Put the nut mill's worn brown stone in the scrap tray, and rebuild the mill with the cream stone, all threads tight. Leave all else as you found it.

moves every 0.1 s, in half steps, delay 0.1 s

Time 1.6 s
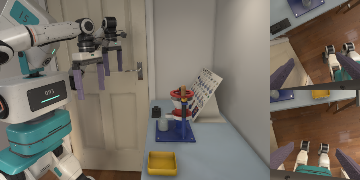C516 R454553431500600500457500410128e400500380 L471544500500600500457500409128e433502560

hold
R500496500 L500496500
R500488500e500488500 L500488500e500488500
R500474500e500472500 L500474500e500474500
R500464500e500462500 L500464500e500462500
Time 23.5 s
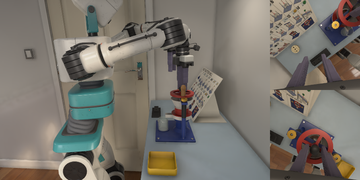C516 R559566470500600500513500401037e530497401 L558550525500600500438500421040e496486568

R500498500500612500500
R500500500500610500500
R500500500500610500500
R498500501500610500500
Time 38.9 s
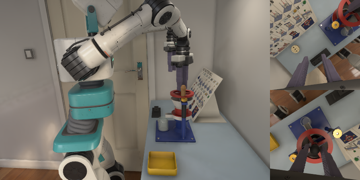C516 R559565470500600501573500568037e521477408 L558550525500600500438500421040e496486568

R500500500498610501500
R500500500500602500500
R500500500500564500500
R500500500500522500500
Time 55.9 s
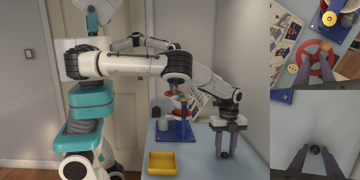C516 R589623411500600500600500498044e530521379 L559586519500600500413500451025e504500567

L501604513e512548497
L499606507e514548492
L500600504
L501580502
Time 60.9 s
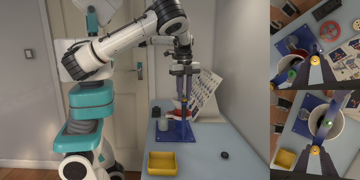C516 R556573449500600500599500514028e525485384 L561573491500600500553500585027e515501550

R500498500500408500500 L500496500500408500500
R500498500500392500500 L500496500500390500500e498484496
R500498500500390500500 L500496500500390500500
R500498500501390502500 L500496500500390500500e499486494
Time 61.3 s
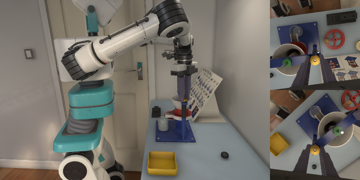C516 R556573449500600500577500563027e526488382 L561573491500600500501500600027e514499550

R500498500501390502500 L500496500500388500500
R500498500500390500500 L500496500500388500500e498484494
R500498500500390500500 L500496500500390500500
R500498500500390500500 L500496500500390500500e498484494
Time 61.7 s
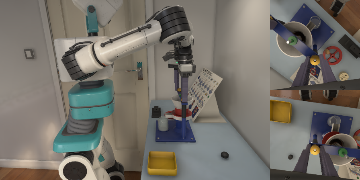C516 R556573449500600500515500599027e527493381 L561573491500600500433500575027e514496549

R500498500500390500500 L500496500500390500500
R500498500500388500500 L500496500500390500500e496482495
R500498500500388500500 L500496500500390500500
R499498498500390500500e502508499 L500496500500390500500e495480493
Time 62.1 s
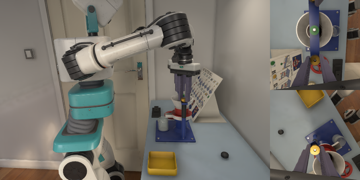C516 R556573449500600500437500577027e528497380 L562573491500600500400500501027e513493548

R499498498500390500500 L500496500500390500500
R499498498500390500500 L498496501500390500500e495480493
R500498500500390500500 L498496501500390500500
R500498500500390500500 L498496501500388500500e495478489
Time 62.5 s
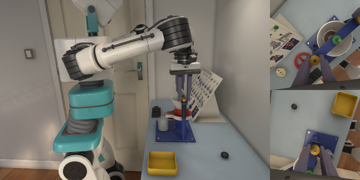C516 R556573449500600500400500494027e529499379 L562573491500600500440500420027e513489546

R499498498500390500500 L498496501500388500500
R499498498500390500500 L498496501500390500500e495476487
R499498498498390501500 L498496501500390500500
R499498498498390501500 L498496501500390500500
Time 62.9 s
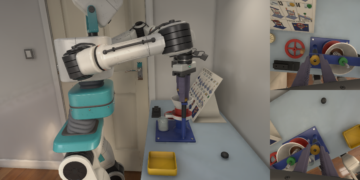C516 R556573449500600501437500422027e529502379 L562573491500600500520500402027e512484544

R500498500500388500500 L498496501500390500500
R499498498500388500500e501502502 L500496500500390500500e498492494
R499498498500390500500 L500496500500390500500e501502502
R499498498500390500500 L500496500500390500500
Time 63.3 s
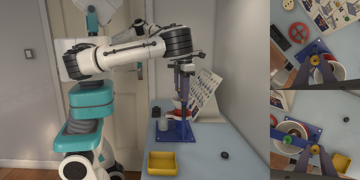C516 R556573449500600500506500400027e530504379 L562573491500600500580500440027e511482542

R500498500500398500510 L500496500500396500510
R500498500500436500500 L500496500500434500500
R500498500500476500500 L500496500500476500500
hold
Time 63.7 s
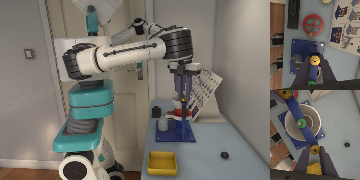C516 R556573449500600500575500434027e530505379 L562573491500600500599500516027e511481541

R499500498500508500500 L497498499500510500500
R500502500500548500500 L497502499500548500500
R500502500500590500500 L500502500500588500500e505518511
R498500501500606500500 L501502502501608502500
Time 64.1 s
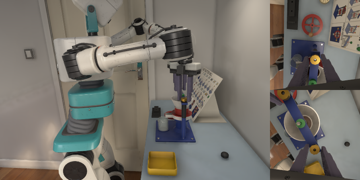C516 R556572449500600500566500425037e530505378 L561572491501600500600499503037e511481542

R498500501500610500500e498488501 L500500500500610500500
R500500500500610500500 L500500500500610500500
R500498500500610500500 L498500501500610500500e504516509
R500500500500610500500 L500500500500610500500
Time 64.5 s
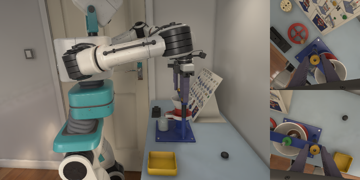C516 R556572449500600500490500401037e529503379 L562572491500600500570500428037e512486545

R500500500500610500500 L500500500502610499500
R501500502500610500500e496486502 L500500500502610499500e506516504
R501500502500610500500 L500500500500610500500
R500500500500610500500 L500500500500610500500e504516505
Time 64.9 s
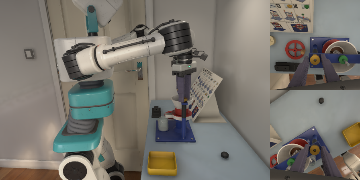C516 R556572449500600500419500441037e529501379 L561572491500600500494500400037e513490547

R499500498500610500500 L500502500501610502500
R500498500502610499500 L500500500500610500500e503512503
R500500500501610497500 L500500500500610500500
R500500500500612500500e497484503 L500498500502612499500
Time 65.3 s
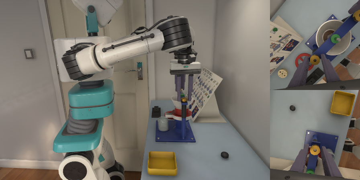C516 R556572449500600500402500520037e529498379 L562573491500600500422500438037e514494548

R500500500500610500500 L500500500500610500500
R500500500500610500500 L500502500500610500500e502512504
R500500500500610500500 L500500500500610500500
R500498500500610500500e494476507 L499498498500610500500
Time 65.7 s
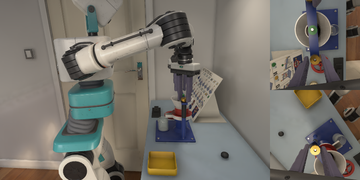C516 R556573449500600500450500586037e528495380 L562573491500600500401500517037e514497549

R500500500500610500500 L500500500500610500500
R500500500500610500500 L500500500500610500500e501508502
R500500500500610500500 L500502500500610500500
R500498500500610500500 L500500500500610500500
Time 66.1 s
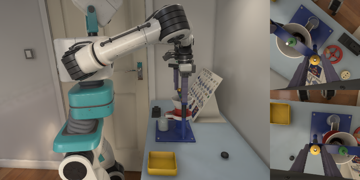C516 R556573449500600500520500598037e527491381 L561572491500600500438500578037e515500550

R500500500500610500500 L500500500500610500500e501506502
R500500500500610500500 L500500500500610500500
R500500500500602500500 L500500500500604500500
R500500500500564500500 L500500500500564500500
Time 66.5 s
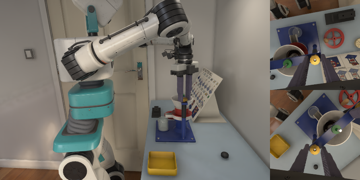C516 R556572449500600500591500541037e526487382 L561572491500600500527500596037e515502550

R500500500500522500500 L500500500500522500500
L500500500
R500500500498500501463 L500500500500500500463
hold
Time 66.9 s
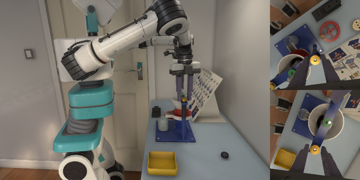C516 R556572449500600501599500514037e525486383 L561572491500600500553500585037e515503550

R498500501500500500500
hold
hold
R500500500
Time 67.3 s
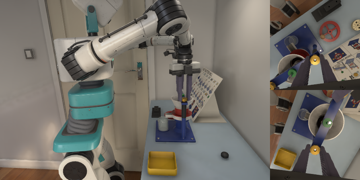C516 R556572449500600500599500513027e525486383 L561572491500600500553500585027e515503550

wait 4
L500502500
hold
hold
R500500500500454500500 L500502500500454500500e499492498
R500500500500406500500 L500502500500406500500
R500500500500390500500 L500502500500390500500e497488499
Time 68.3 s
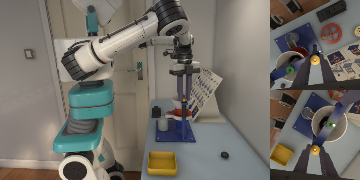C516 R556572449500600500593500537027e525487383 L561572491500600500532500595027e515502550

R500500500500390500500 L500502500500390500500
R500500500500390500500 L500502500500390500500
R500500500500390500500e505512496 L500502500499390498500e497488499
R500500500498390501500 L500502500499388498500
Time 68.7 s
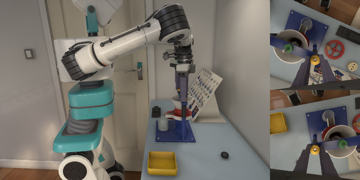C516 R556572449500600500545500590027e527491381 L561572491500600500460500592027e515501550

R500500500498390501500 L500502500500390500500e497488499
R499500498500390500500 L500502500500390500500
R499500498500390500500 L500502500500390500500e497486497
R499500498498390501500 L500502500500390500500
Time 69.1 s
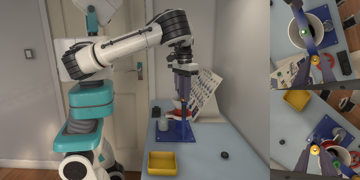C516 R556572449500600500454500589027e528494380 L562572491500600500402500522027e514498549

R499500498498390501500 L500502500500390500500e497486497
R499500498500390500500 L498502501500388500500
R499500498500390500500 L498502501500388500500
R499500498498388501500 L498502501500390500500e496482495
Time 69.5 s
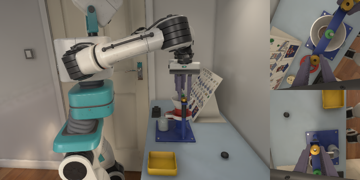C516 R556572449500600501403500526027e528498379 L562572491500600500419500442027e514495548

R499500498498388501500 L498502501500390500500
R499500498500390500500e502506499 L498502501500390500500
R499500498500390500500 L498502501500390500500
R499500498498390501500 L498502501500390500500e496480491
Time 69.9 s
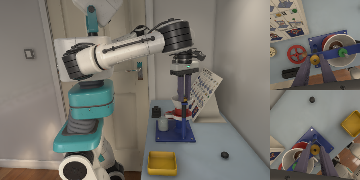C516 R556572449500600500417500445027e529501379 L562572491500600500489500401027e513491547

R499500498498390501500 L498502501500390500500
R499500498500390500500 L498502501500390500500
R499500498500390500500 L497502499500390500500e495480489
R499500498498390501500 L497502499500390500500
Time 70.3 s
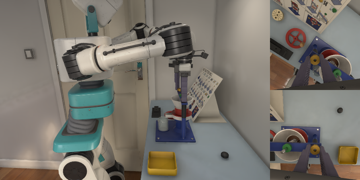C516 R556572449500600500485500401027e529503379 L562572491500600500566500425027e512487545

R500500500500390500500e501502502 L497502499500390500500
R500500500500390500500 L498502501500390500500
R500500500500396500510 L499502498500398500510e495476483
R500500500500434500500 L499502498500436500500
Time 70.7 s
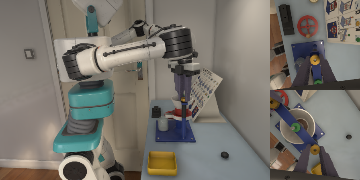C516 R556572449500600500563500422027e530505379 L562572491500600500600500498027e511483543

R500500500500476500500 L499502498500476500500
L500500500
R500500500500510500500 L500498500500510500500
R500500500500548500500 L500498500500548500500
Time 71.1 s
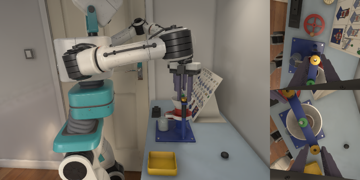C516 R556572449500600500576500435037e530505379 L561572491500600500599500517037e511481541

R500500500500588500500 L501500502500588500500
R500500500500606500500 L500500500500606500500e504518514
R500500500500610500500 L500500500500610500500
R500500500500612500500 L500500500500612500500
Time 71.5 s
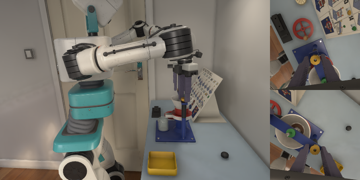C516 R556572449500600500522500402037e530504379 L561572491500600500589500454037e512484544

R500500500500610500500e499486503 L501502502500610500500e504518509
R501498502500610500500 L500502500500610500500
R500498500500610500500 L499498498500610500500
R500500500500610500500 L500500500500610500500e505518507
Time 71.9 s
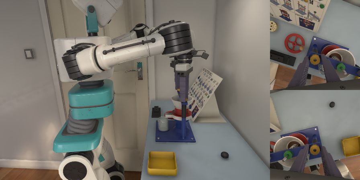C516 R556572449500600500441500419037e529502379 L561572491500600500524500403037e513489546

R500502500500610500500 L501500502502610499500
R500500500500610500500 L500500500502610499500e503514503
R500500500500610500500e496484502 L500500500500610500500
R500500500500610500500 L500500500500610500500
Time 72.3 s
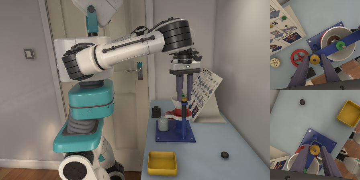C516 R556572449500600500401500489037e529500379 L561572491500600500444500417037e513492548

R500500500499610498500 L500500500500610500500e503512503
R500500500499610498500 L500500500500610500500
R500498500502610499500 L500502500500610500500
R500500500500612500500 L500502500500610500500e503510501
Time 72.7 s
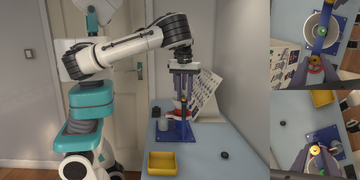C516 R556572449500600500425500566037e528497380 L561572491500600500401500486037e514496549

R500500500500612500500 L502500499500610500500
R500500500500610500500e495480504 L501498497502610499500
R500500500500610500500 L500500500502610499500
R500500500500610500500 L500500500500612500500e500508504
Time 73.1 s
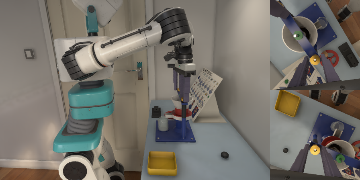C516 R556572449500600500500500600037e527493380 L562572491500600500423500564037e514498549

R500500500500610500500 L498502501500610500500
R500500500500610500500 L500500500500610500500
R500500500499610498500 L500500500500610500500e500510504
R500500500500610500500 L500500500500610500500
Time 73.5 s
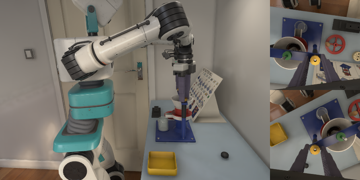C516 R556572449500600500567500574037e526490381 L561572491500600500486500599037e515501550

R500498500500602500500e491476510 L500500500500602500500
R500500500500564500500 L500500500500564500500
R500500500500522500500 L500500500500522500500
L500500500
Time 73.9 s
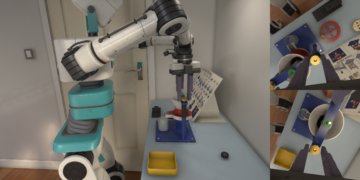C516 R556572449500600500599500515037e525486383 L561572491500600500552500585037e515503550

R500500500500500500463 L500500500500500500463
hold
hold
hold
hold
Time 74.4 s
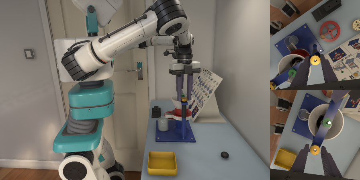C516 R556572449500600500599500513028e525486383 L561572491500600500553500585028e515503551

hold
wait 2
R500500500500452500500 L500500500500454500500e499490498
R500500500500406500500 L500500500500406500500
R500500500500392500500 L500500500500390500500
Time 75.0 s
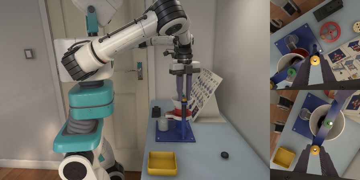C516 R556572449500600500596500527027e525486383 L561572491500600500541500591027e515502550

R500500500500390500500 L500500500500390500500e498486496
R500500500500390500500 L500500500500390500500
R500500500500390500500 L500500500500390500500
R500500500498390501500 L500500500500390500500e497490499
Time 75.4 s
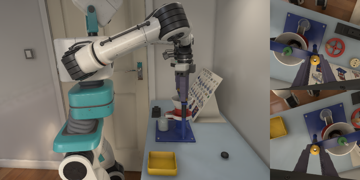C516 R556572449500600500545500589027e527491381 L561572491500600500460500592027e515500550

R500500500500390500500 L500500500500390500500
R500500500500390500500 L500500500500390500500e496486500
R499500498498390501500 L500500500500390500500
R499500498500390500500 L500500500500390500500e496486500
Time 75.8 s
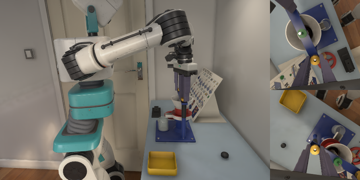C516 R556572449500600500464500593027e528495380 L561572491500600500405500532027e514498549

R499500498500388500500 L498500501499388498500
R499500498498388501500e503508501 L498500501500388500500e497484497
R500500500498390501500 L498500501500390500500
R499500498500390500500 L498500501500390500500
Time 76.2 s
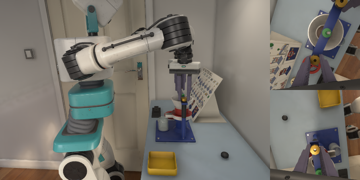C516 R556572449500600500406500535027e528498379 L562572491500600500413500450027e514495548

R499500498500390500500 L498500501500390500500e497482493
R499500498498390501500 L498500501500390500500
R499500498498390501500 L498500501500390500500
R499500498500390500500 L498500501500390500500e496480491
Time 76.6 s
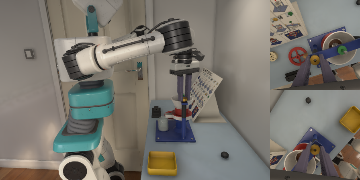C516 R556572449500600501407500463027e529501379 L562572491500600500468500405027e513491547

R499500498500390500500 L497500499500390500500
R499500498498390501500e502502504 L497500499500390500500
R500500500498390501500 L497500499500390500500
R500500500500388500500 L497500499500390500500e495478487
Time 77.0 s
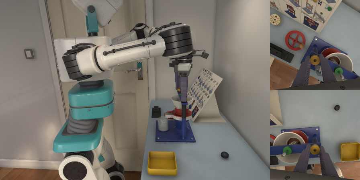C516 R556572449500600500474500403027e529503379 L562572491500600500558500418027e512487546

R499500498500388500500 L497500499500390500500
R499500498500390500500 L499500498500390500500e494476485
R499500498500398500510 L499500498500396500510
R500500500500436500500 L499500498500434500500
